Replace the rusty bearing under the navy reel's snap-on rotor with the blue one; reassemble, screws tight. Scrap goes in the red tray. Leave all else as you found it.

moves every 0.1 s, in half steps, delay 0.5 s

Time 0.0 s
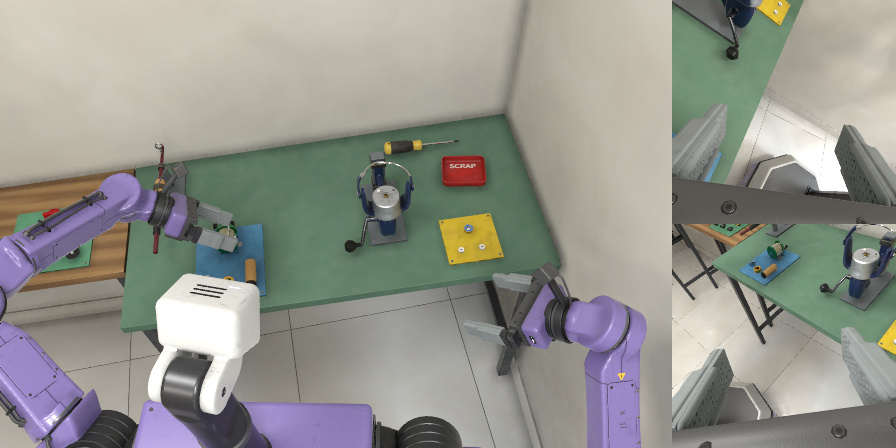C555 R536737378429551548556500583094e570763288 L420752430581559500528461412094e341692358

hold
L502498500
L508496504504500498500
L517490513508498496500
L531484524514496493500
L546474537521494491500
L559468545525490487500
L571458554531488486500e525496519
L581452561537486484500e529496522
L586444567541482484500
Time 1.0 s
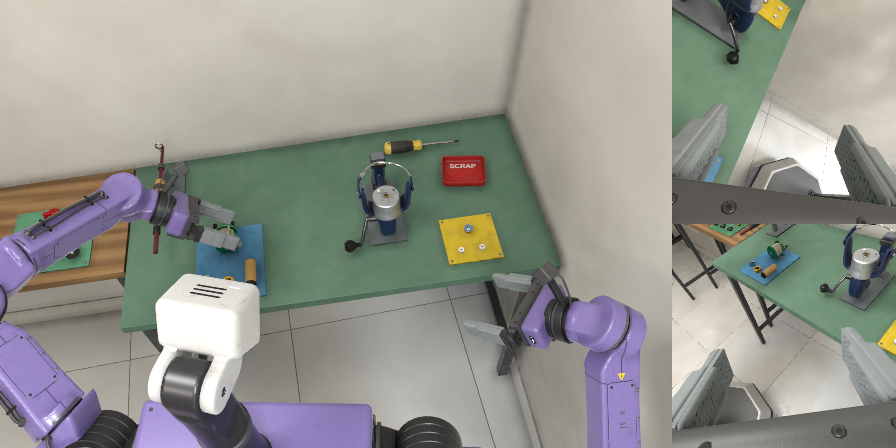C555 R536737378429551548556500583094e570763288 L422750431582557503528464411094e342692359

L592440569545478487500
L594436572545474487500e536502530
L594436570547470491500
L592438565544466495500
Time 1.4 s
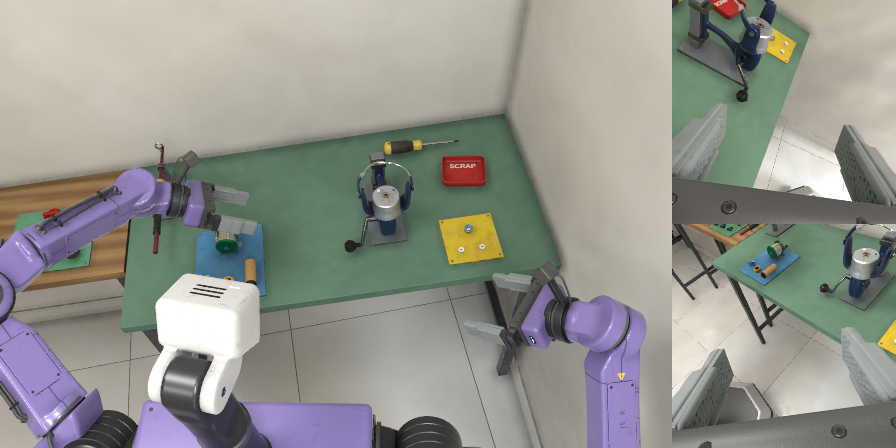C555 R536737378429552548556500583094e570763288 L433744440585550516531476408094e345691362

L589442557540462498500
L581450549534460502500e548514537
L576462538526458507500e552516537
L569478524517458513500e554520537
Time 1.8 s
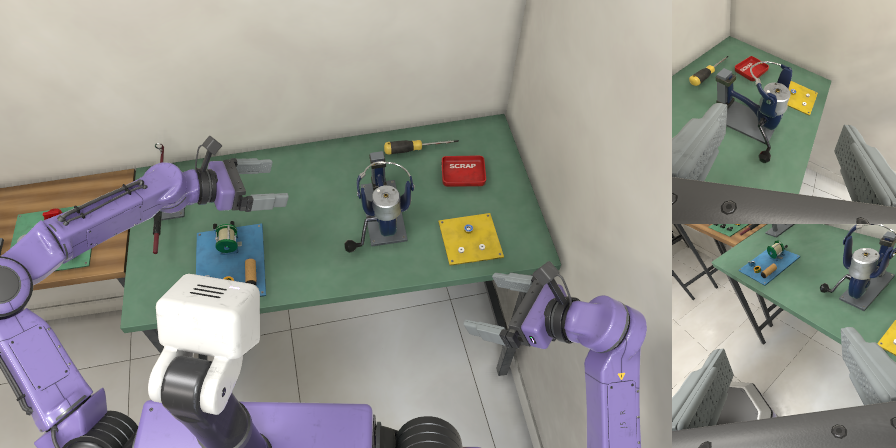C555 R536737378429552548556500583094e570763288 L449734452585536538542497409094e352692367

L564496506507460520500e556526537
L559512485497464526500e556528535
L556526463484470531500e558530533
L551540441474476535500e560528530
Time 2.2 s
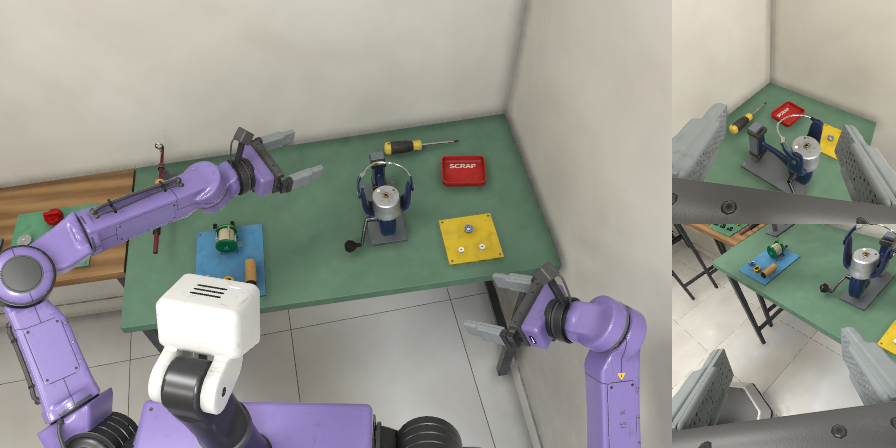C555 R536737378429552548556500583094e570763288 L463726460574526562560515422094e360693373

L549550419466484538500e561530528
L546556398460492540500e559528523
L541556380454502541500e559530521
L538552368450510541500e557528517
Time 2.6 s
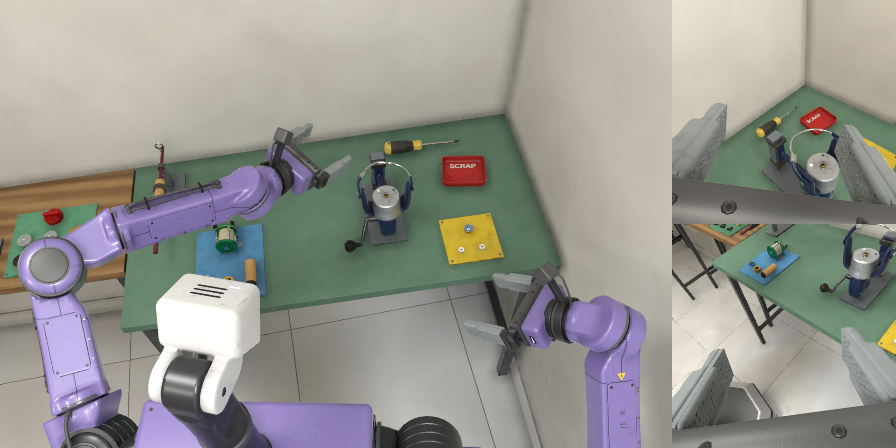C555 R536737378429552548556500583094e570763288 L473726460555535576573525436094e369697379

L532544358448518539500e553526513
L527534351448526537500e551524511
L521522351448530533500e546520507
L514512359452532527500e542522506
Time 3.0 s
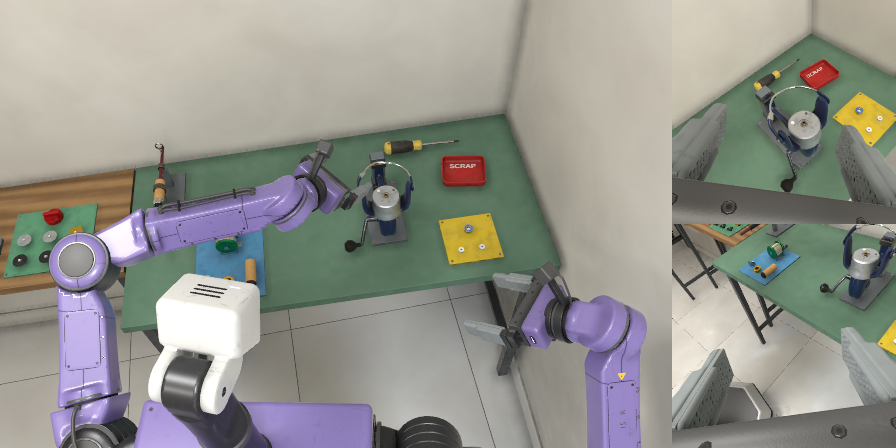C555 R536737378429551548556500583094e570763288 L481735445539561569571527435094e379702383

L509504372457532524500e536520504
L504498390461530518500e530518504
L501494410467526514500e526510501
L500494432475520511500e520508501
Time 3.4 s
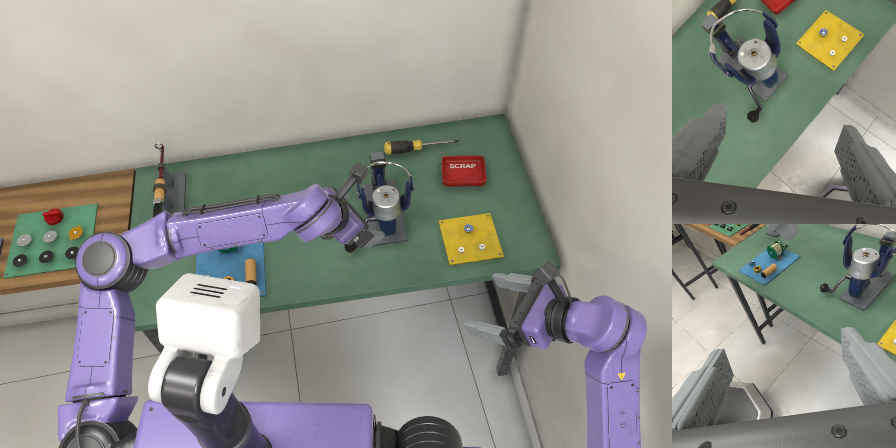C555 R536737378429551548556500583094e570763288 L486741420530585543557520420094e387706385

L499494454484512507500e514506501
L499498476492506504500
L499498490
hold
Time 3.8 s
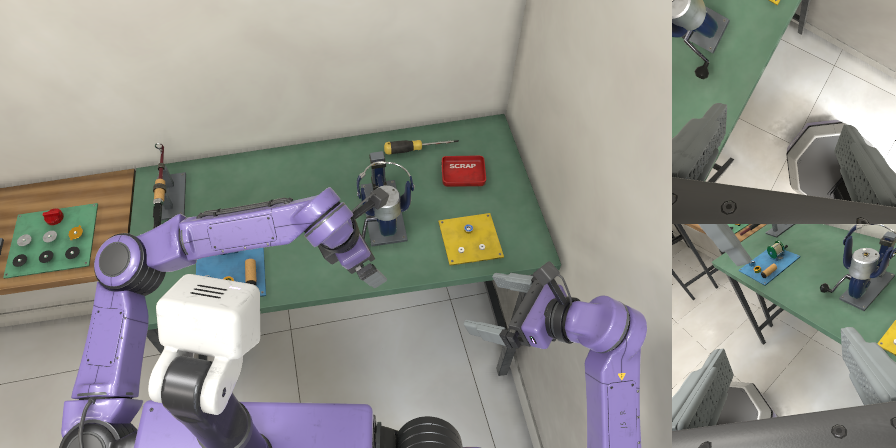C555 R536737378429551548556500583094e570763288 L488741400525595516540505408094e393709386

hold
hold
hold
B505500504
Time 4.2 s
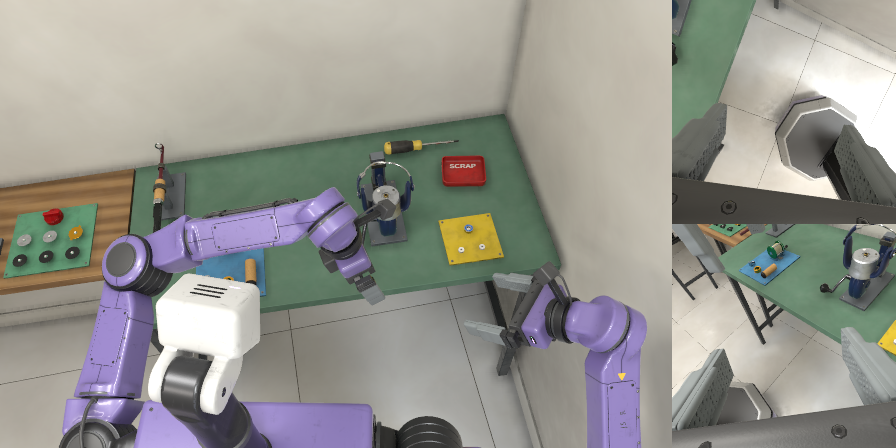C555 R536737378429551548556500583094e570763288 L488741394523597508534500406094e394710386

B518500513
B535501526
R497502512 L497504512 B549502537
B558502543
B562502544
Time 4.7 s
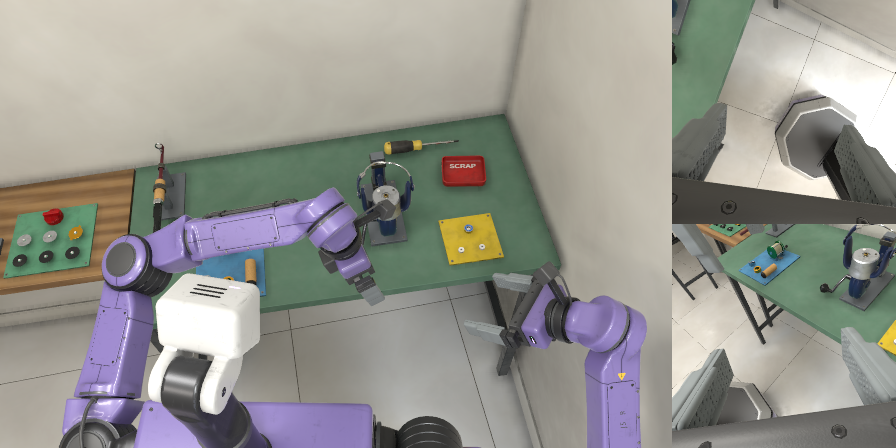C555 R536737378429551548556500583094e570763288 L487740395523597509535500406094e394710386

B559502543
B551502539
B538501529
B523501516
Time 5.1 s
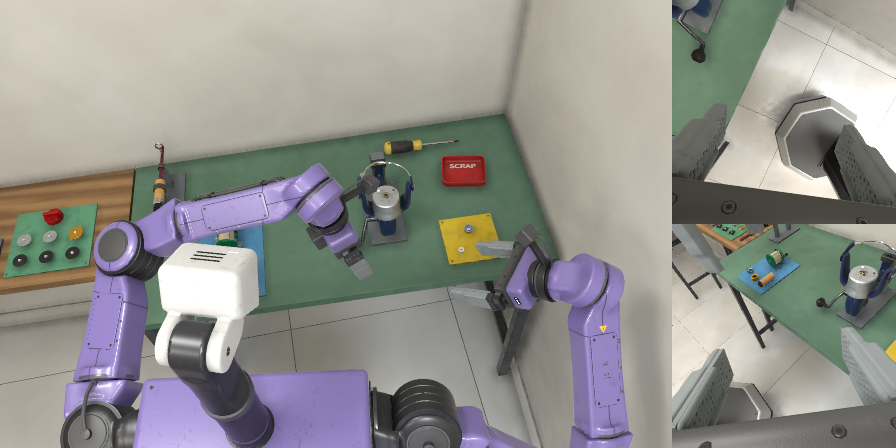C555 R529737403425551541548500588094e570763316 L478741416522597511543500410094e386710398

B512500501
L505496488 B514500483
B527499464
R502502502 L504502504 B542498447
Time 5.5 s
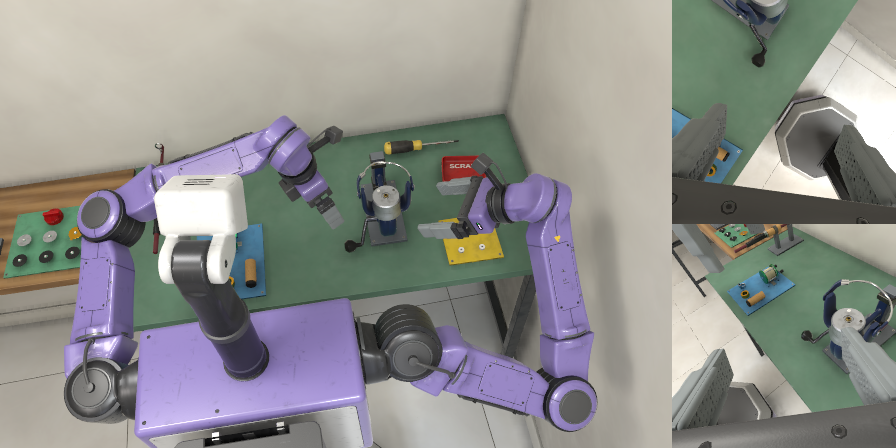C555 R516737433421552533538500592094e567763350 L465741440521597512552500415094e376710412

R501506512 B554497435
B560497429
L504500500 B560496428
L502498494500502500500 B555497432
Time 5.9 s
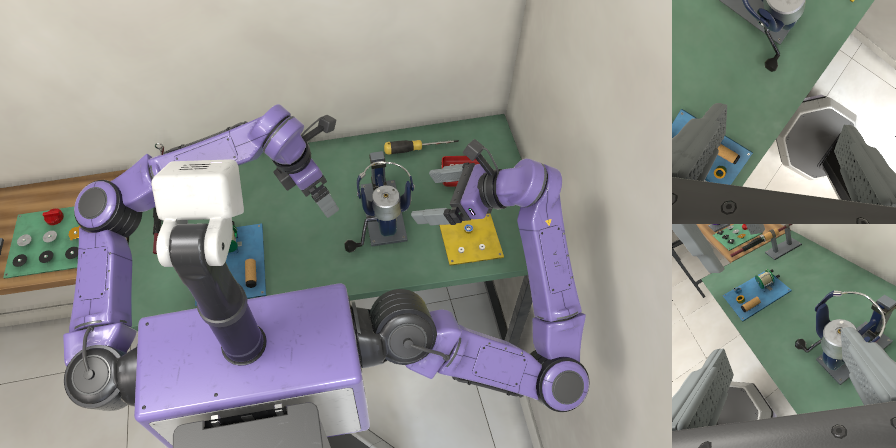C555 R518736435422551536542499591094e566763353 L468740443521597513550501413094e377710421

B547498443
B534499460
B519499476
R496498496
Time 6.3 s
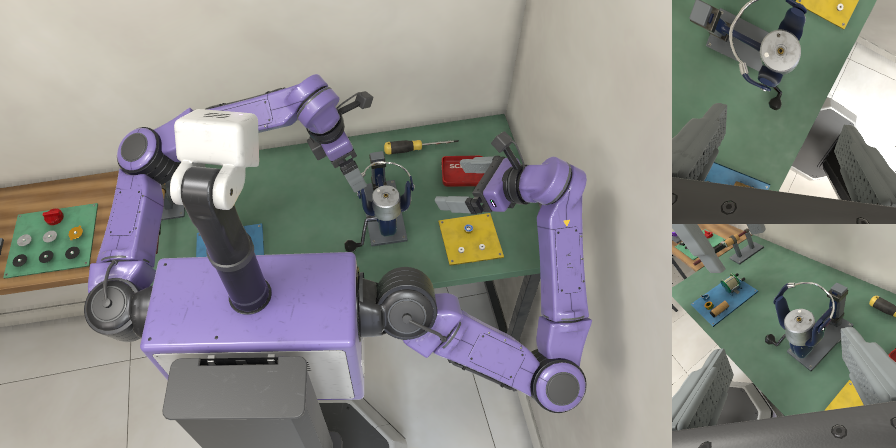C555 R534737444430552549558500582094e565763352 L486741462523597508533500405094e392710455

R496496494 L494494492
hold
L498500502500498500500
hold
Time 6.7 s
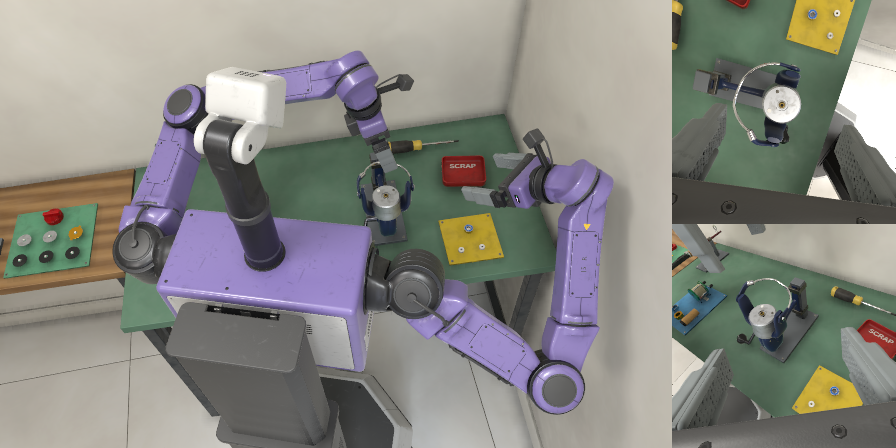C555 R546738447437552558568501574094e565763352 L500741471524597504520499402094e406710475

hold
hold
R498498496 L498498498
hold
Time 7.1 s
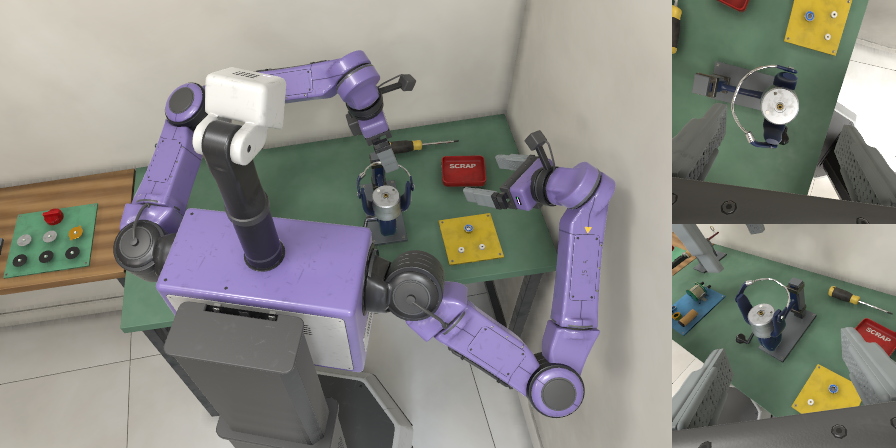C555 R545737446437551558568500574094e565763352 L499740469524597505520500402094e406710475

hold
hold
hold
hold
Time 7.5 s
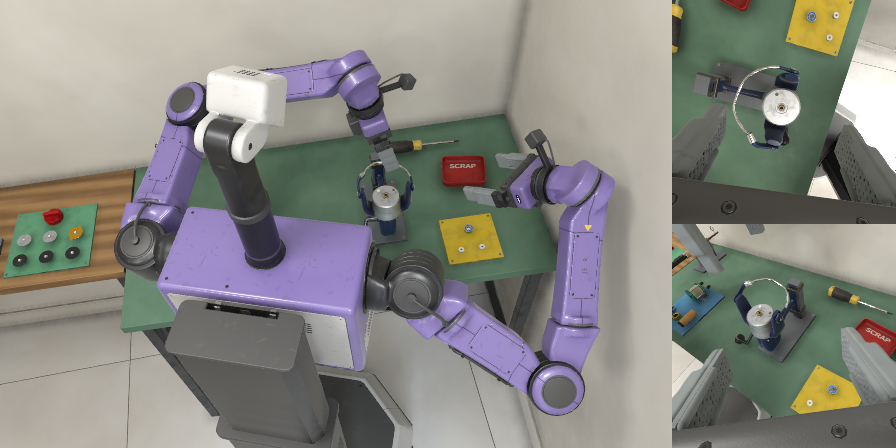C555 R545737446437551558568500574094e565763352 L499740469524597505521500402094e406710475

R500510500e500512500 L500512500e500512500
R500528500e500528500 L500528500e500528500
R500548500e498546498 L500548500e500548500
R500560500e496556498 L500560500e500556502
R500562500e496556496 L500562500e498558502
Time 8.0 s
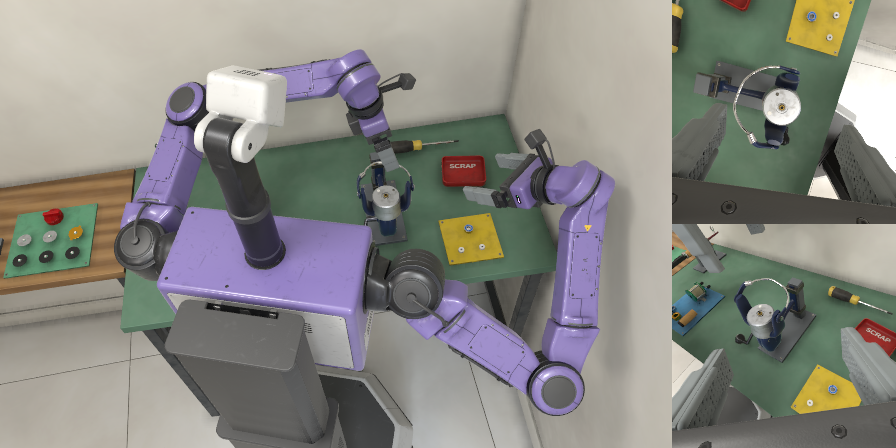C555 R545737446437551558568500574094e565763352 L499740470524597505521500402094e406710475

R500556500e498554500 L498556500e500554500
R498540500e506546504 L498540500e500544498
hold
hold
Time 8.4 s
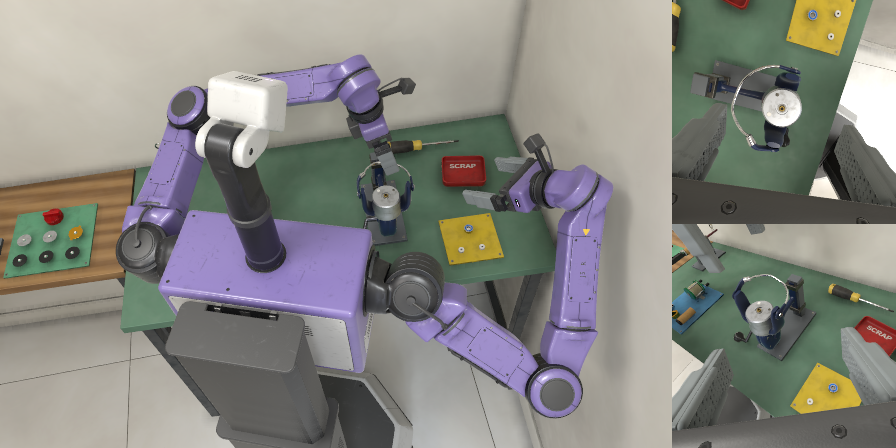C555 R545742446437551558568500574094e564769352 L499746470524597505520500402094e406716475

hold
hold
hold
hold
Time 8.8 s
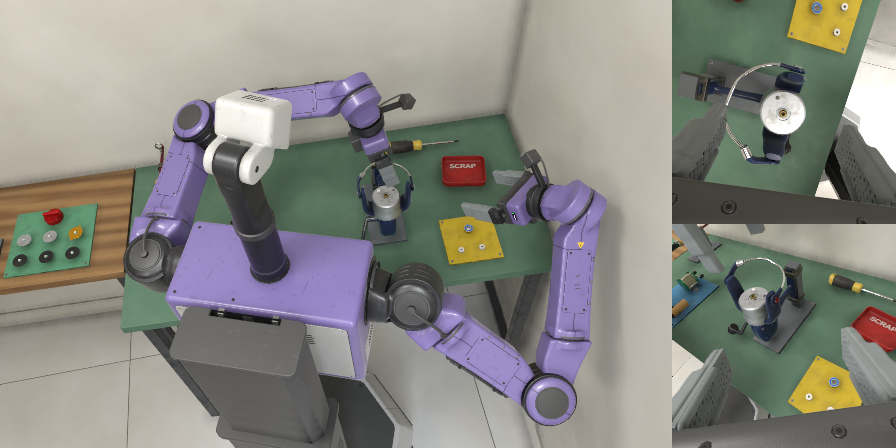C555 R545751446437551558568500574094e565777352 L499755470524597505521500402094e406724475

R505504522494512502497 L492516498500500500488
R507508545486526503494 L484532493500502500480
R510512565480538503500 L478542493
R510514571478542505500 L478540493
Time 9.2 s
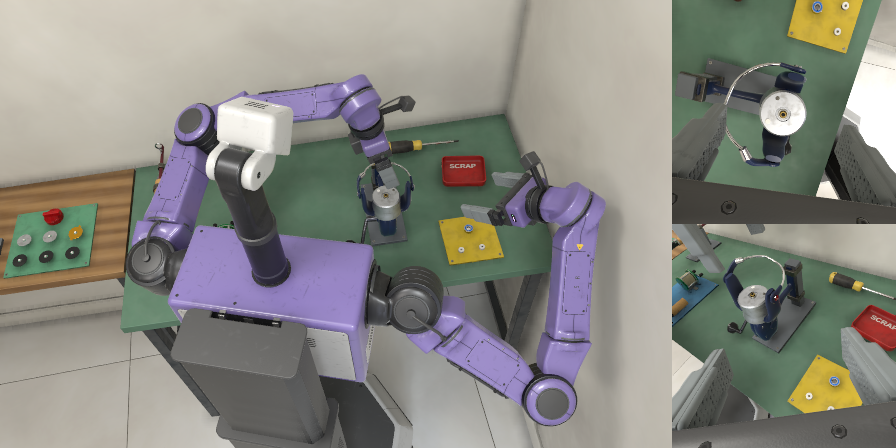C555 R545751446437551558568500574094e565778352 L499755470524597505520500402094e406724475

R512514573478544505500 L484526495
R512514571478546505495
R514514571478546503500
R514516571478546503497
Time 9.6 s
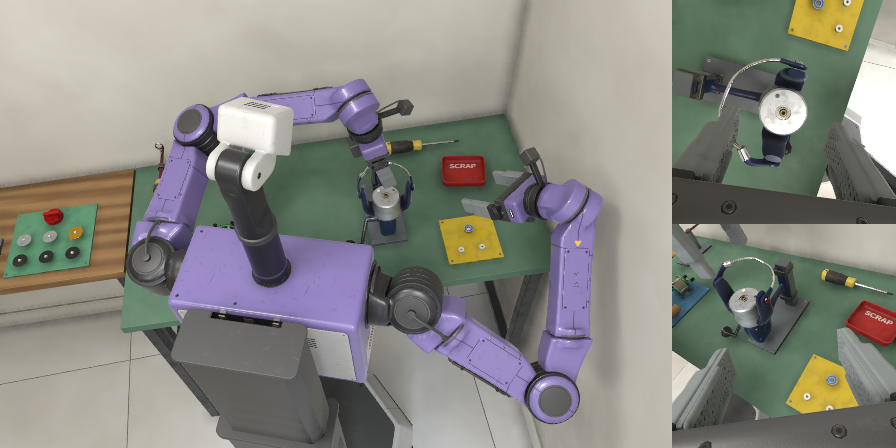C555 R546752451443554561575505566088e567776354 L497759469524597505520500402074e404727476

R514514571478544505500
R512514571478544505497
R512514569478544505500
R514514569480546503497
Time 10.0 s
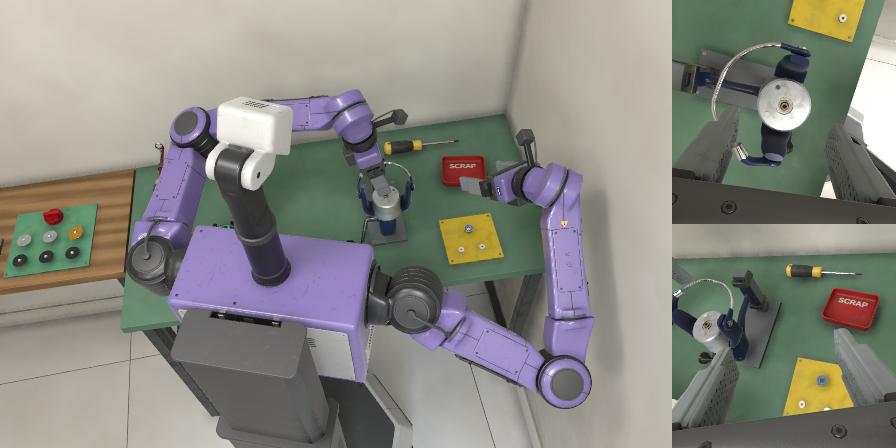C555 R548755463457562566589515544083e572769358 L495762468524597505520500402074e402729477

R514514567480546503500
R514514567478546503497
R512514567478544505500
R512516567478544505497
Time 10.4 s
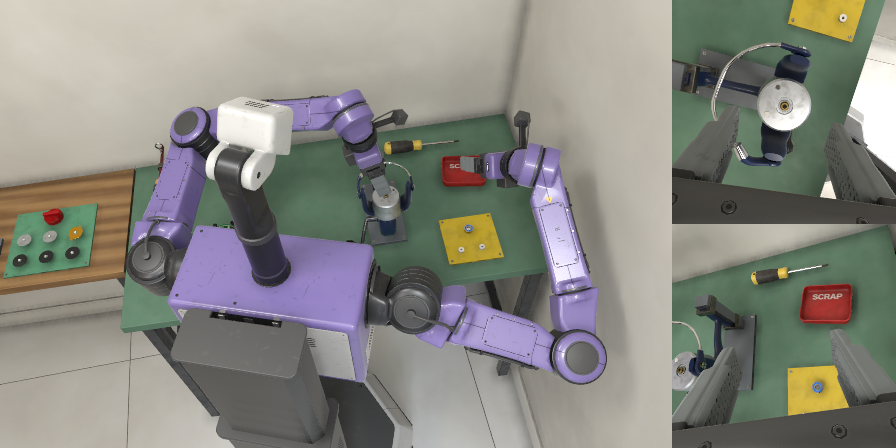C555 R550757475472570566596521518077e577759366 L495762468524597505520500402074e402729477

R510514567478544505500
R512514567478544505500
R510514565478544503500
R510514565478544503495
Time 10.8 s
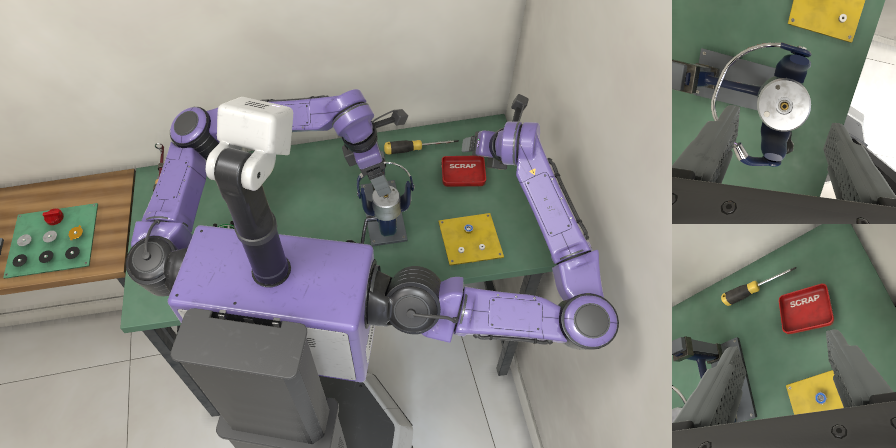C555 R552760486487578562597524490071e581745376 L495762468524597505520500402074e402729477

R510514565478546503500
R510512565478544505497
R509512561480542505500
R507512554482538505500
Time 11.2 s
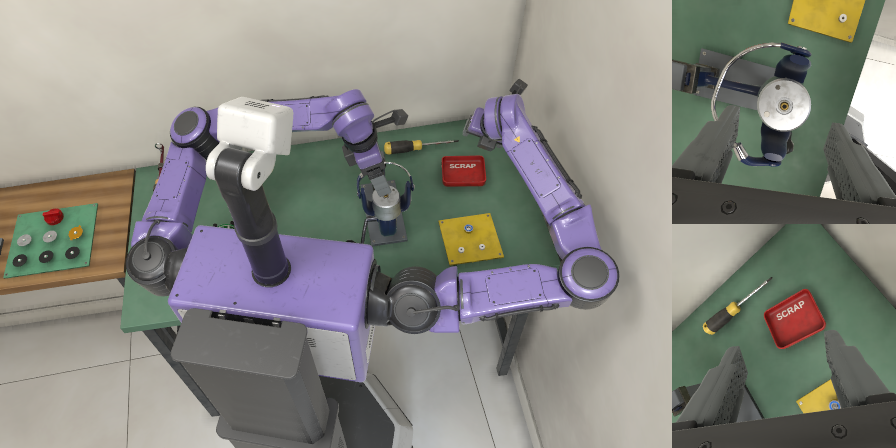C555 R554762497499585553590524463068e580731390 L495762468524597505520500402074e402729477

R504508536488526501500
R503504520494514500500
hold
R500498500
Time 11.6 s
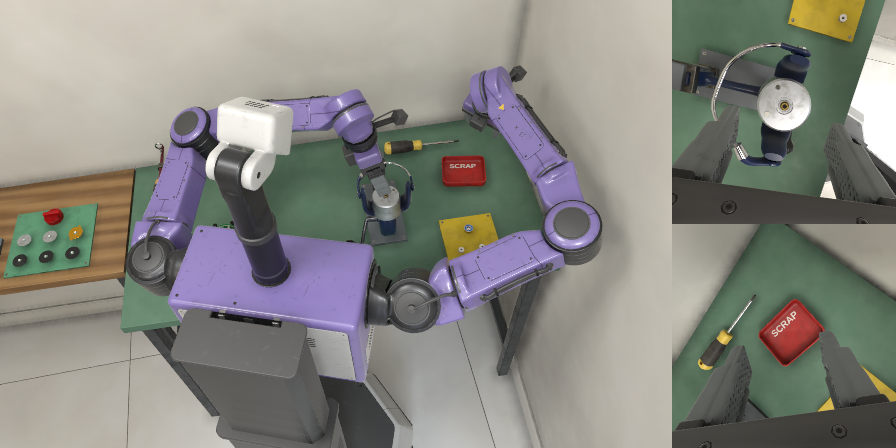C555 R556765508509591540577519439060e574721405 L495762468524597505520500402074e402729477

R500498498
hold
L504510500
L514530499500502500500
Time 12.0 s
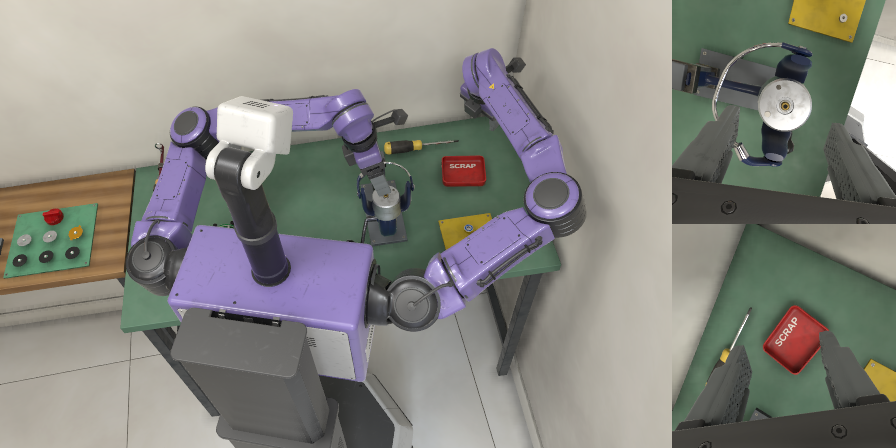C555 R557766513513593533569516429060e570718413 L495762468524597504520500402074e402729477

L518552499
L518568499502504500500
L510574499
L504572498
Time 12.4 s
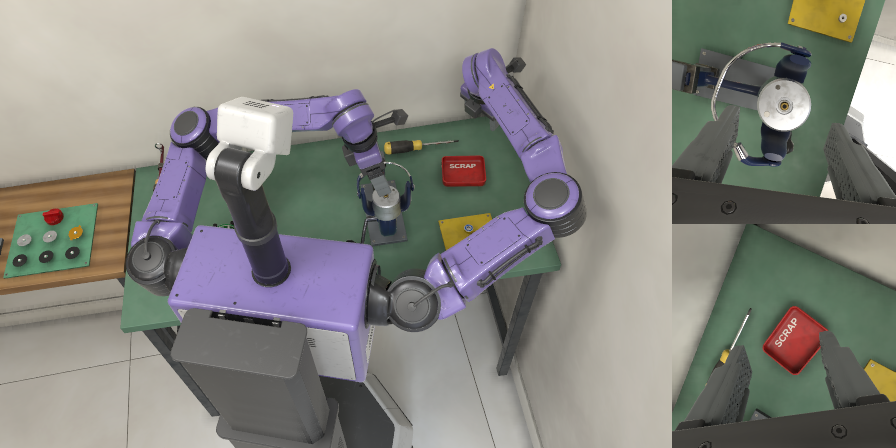C555 R557766513513593534569516429060e570718413 L495762468524597504520500402074e402729477

L500564500
L498550500
L500534500
hold
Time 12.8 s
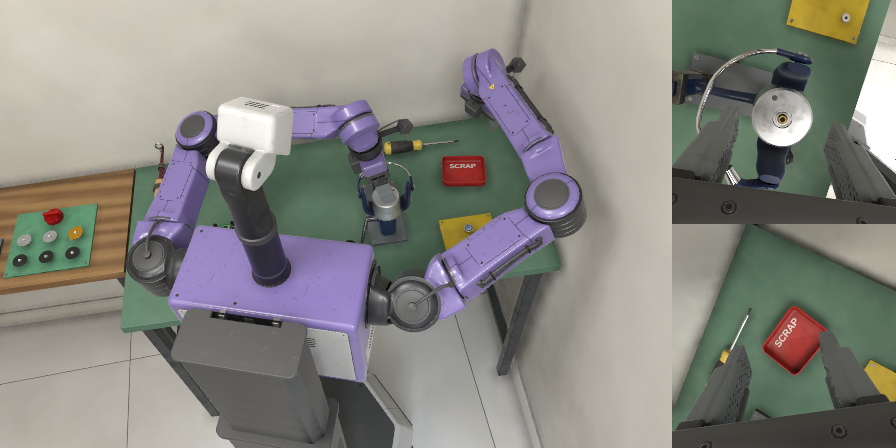C555 R557766513513593534569516429060e570718413 L498772468523597505518500402074e404734478

hold
hold
L500500500498500500496
hold
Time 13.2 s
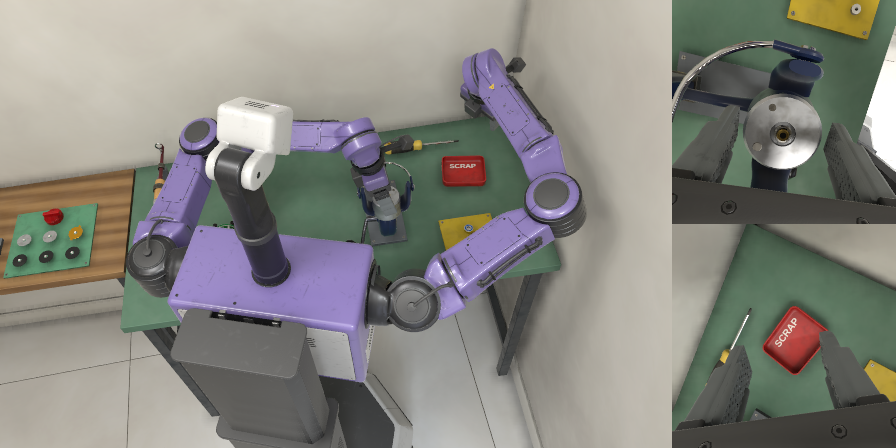C555 R557766513513593534569516429060e570718413 L498781468524597505518501402074e403739478

L500500500500500500460
L498500500500500500460
L498500498500500500490
L498500498500500500490
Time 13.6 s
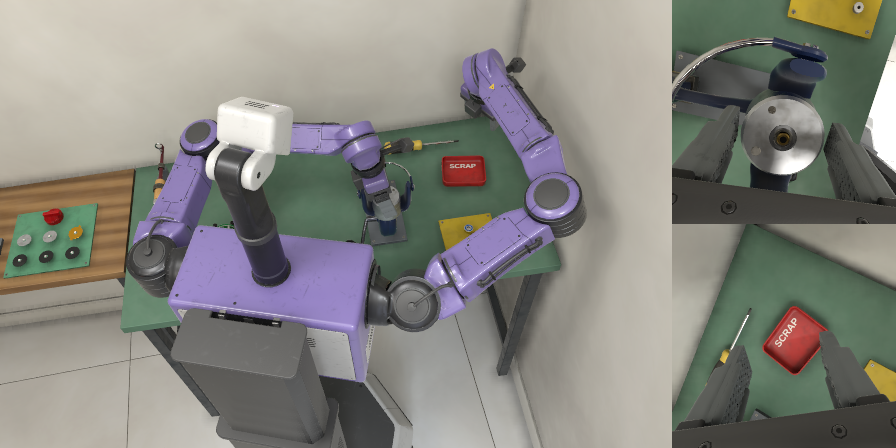C555 R557766513513593534569516429060e570718413 L498782468524597505518500402070e403739478

L498500498500500500490
hold
hold
hold
L498492498
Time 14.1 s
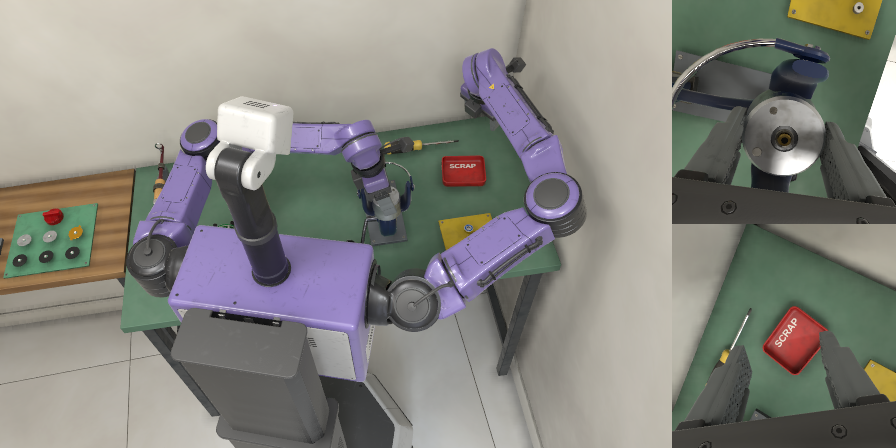C555 R557766513513593534569516429060e570718413 L498782468524597504518500402063e403739478

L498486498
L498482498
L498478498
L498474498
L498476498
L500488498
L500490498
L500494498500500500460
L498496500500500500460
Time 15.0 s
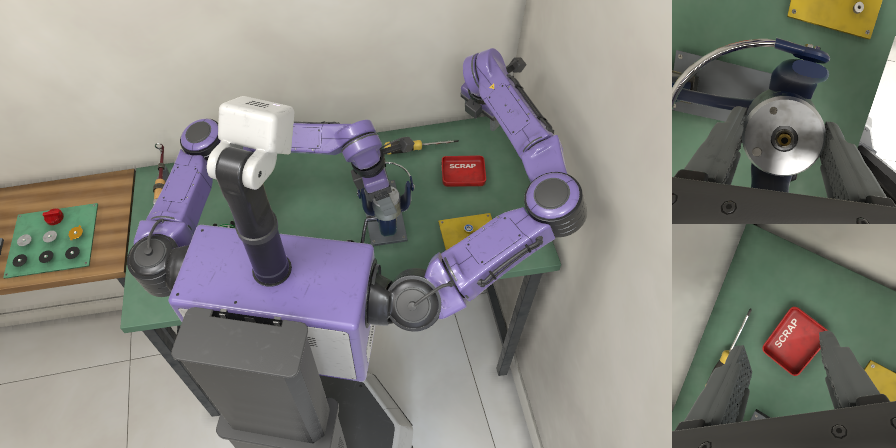C555 R557766513513593533569516429060e570718413 L498780468524597504518500402063e403738478

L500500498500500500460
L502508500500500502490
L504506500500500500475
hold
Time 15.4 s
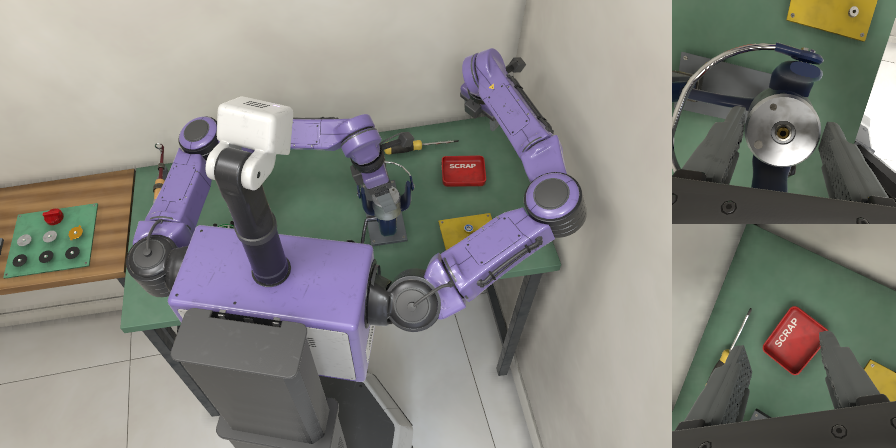C555 R557766513513593534569516429060e570718413 L499778468524597504518500402065e403737478

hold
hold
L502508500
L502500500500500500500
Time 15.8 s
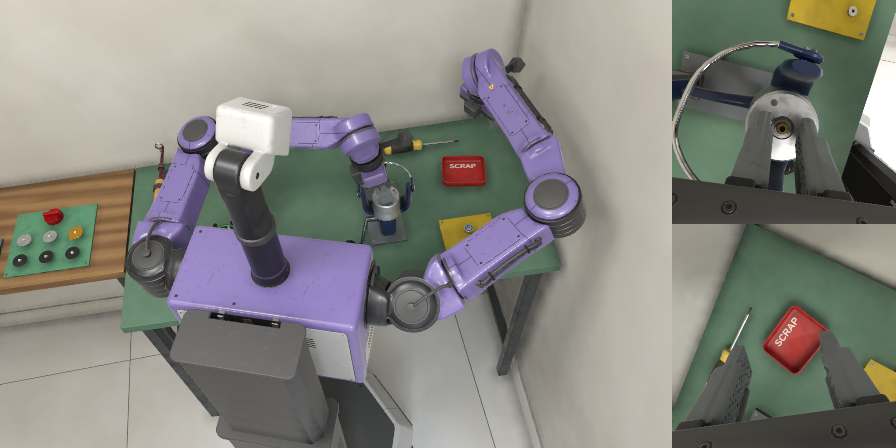C555 R557766513513593534569516429060e570718413 L498777468523597505518501402038e403736478

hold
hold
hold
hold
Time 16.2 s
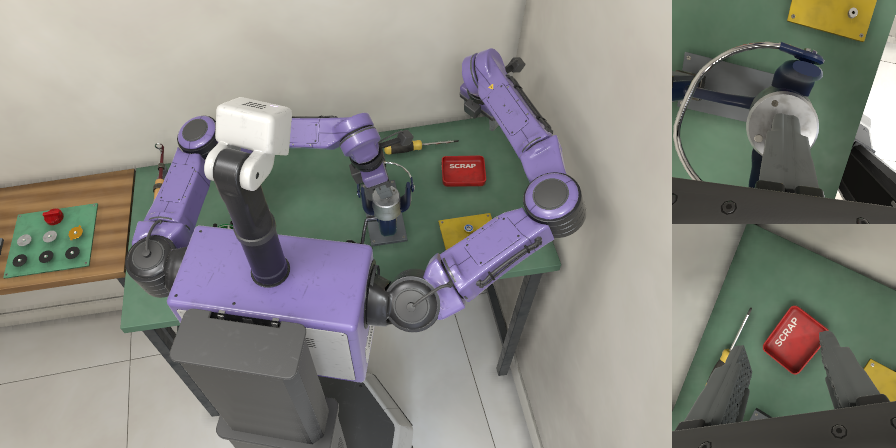C555 R556765513513593534569516429060e570718413 L498777468524597505518501402000e403736478

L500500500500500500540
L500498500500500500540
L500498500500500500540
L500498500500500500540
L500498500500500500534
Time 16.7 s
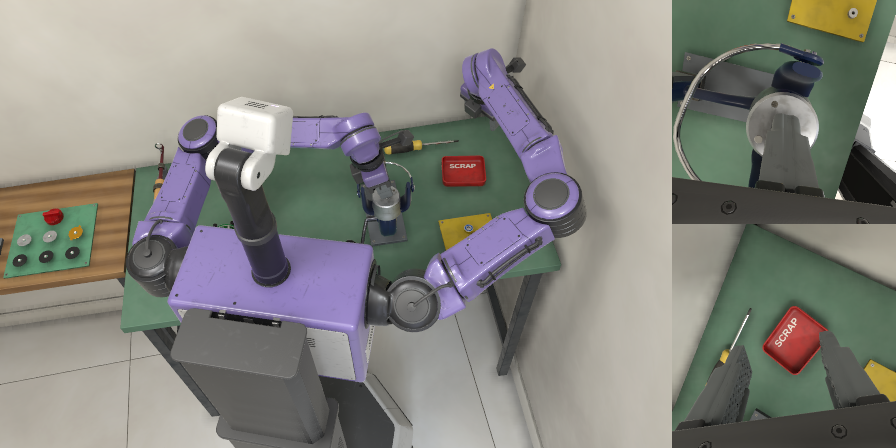C555 R557766513513593534569516429060e570718413 L498777468524597505518501402000e403736478

L500500500
L500512500500508500500
L500526500498514500500
L500534500498516500500
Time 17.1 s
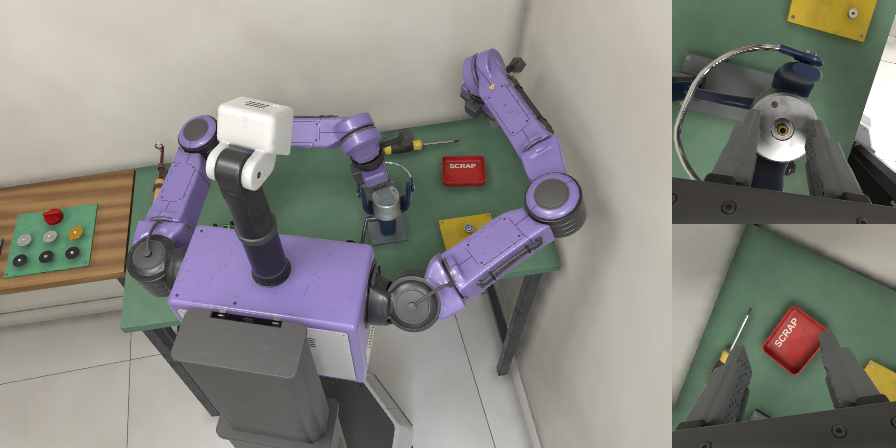C555 R557766513513593534569516429060e570718413 L498776468524597505518501402070e403736478

L500530500
L500520500
L500510500500502500500
hold
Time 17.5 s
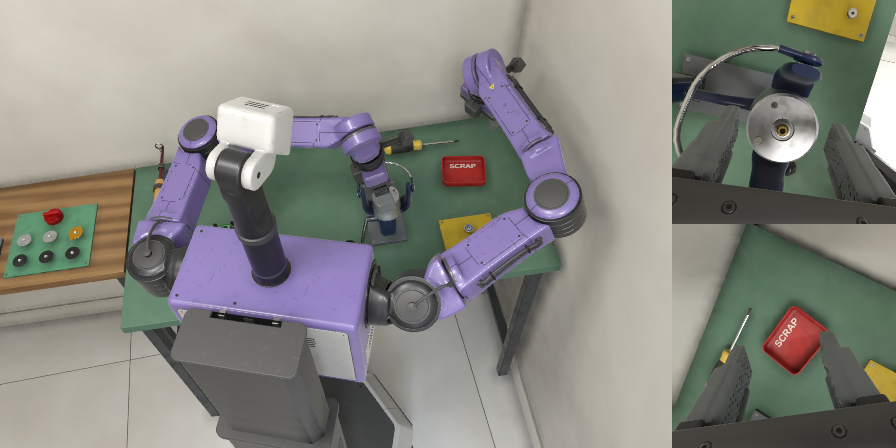C555 R557766513513593534569516429060e570718413 L499778468524597504515501401074e403737478

L498500500500500500496
L498500500500500500500
L498500500500500500460
L500500500500500500460
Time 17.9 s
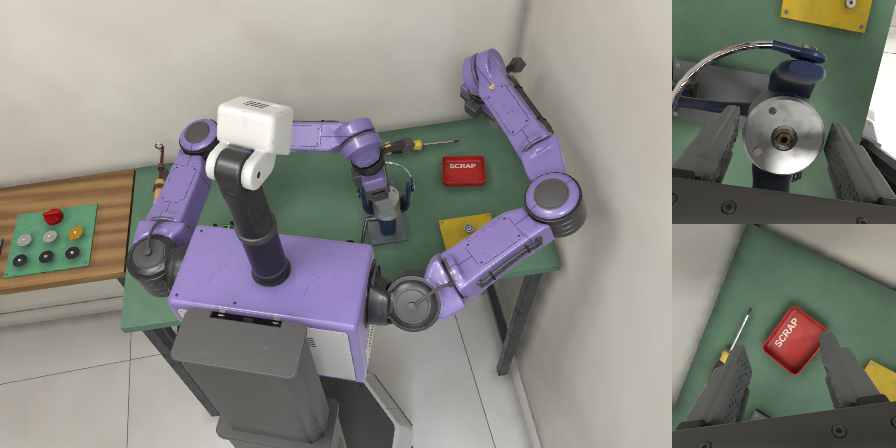C555 R557766513513593534569516429060e570718413 L499782468524597503510500401074e403739478

L500500500500500500490
L500500500500500500490
L500500500500500500490
hold
